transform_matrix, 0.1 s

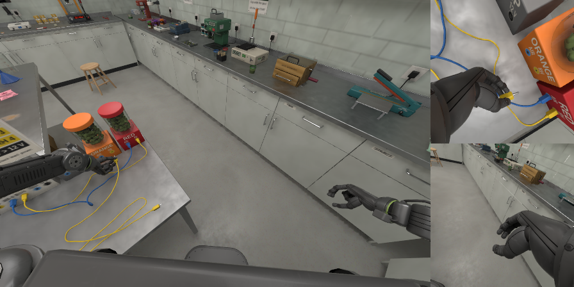R 328 -398 141, 3 37 -93, 100 -9 0, 21, tips 12 23 104, 20 57 105, 5 56 105, -8 33 56, -18 33 51. L 472 512 76, 79 -35 -50, 35 -41 84, 8, tips 13 -29 104, 21 -49 105, 6 -50 105, -9 -36 47, -18 -35 43. Base. Head 4 50. Camera 128 5 652, 64 4 -77, 7 -100 0
right matrix: 0.087 0.996 0.035 0.328 0.923 -0.094 0.372 -0.398 0.374 0.000 -0.927 0.141; gripper: 0.021; thumb: 0.012 0.023 0.104; index: 0.020 0.057 0.105; middle: 0.005 0.056 0.105; ring: -0.008 0.033 0.056; little: -0.018 0.033 0.051
left matrix: 0.502 0.352 0.790 0.472 0.841 -0.410 -0.352 0.512 0.200 0.841 -0.502 0.076; gripper: 0.008; thumb: 0.013 -0.029 0.104; index: 0.021 -0.049 0.105; middle: 0.006 -0.050 0.105; ring: -0.009 -0.036 0.047; little: -0.018 -0.035 0.043
base: 0.000 0.000 0.000
head: 0.068 0.873

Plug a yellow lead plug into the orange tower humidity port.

right matrix: 0.087 0.996 0.035 0.328 0.923 -0.093 0.373 -0.398 0.374 0.000 -0.927 0.140; middle: 0.005 0.057 0.105; ring: -0.008 0.033 0.055; little: -0.018 0.032 0.051
left matrix: 0.431 0.351 0.831 0.494 0.883 -0.354 -0.308 0.540 0.186 0.867 -0.463 0.044; gripper: 0.000; thumb: 0.017 -0.057 0.090; index: 0.017 -0.034 0.099; middle: 0.004 -0.037 0.098
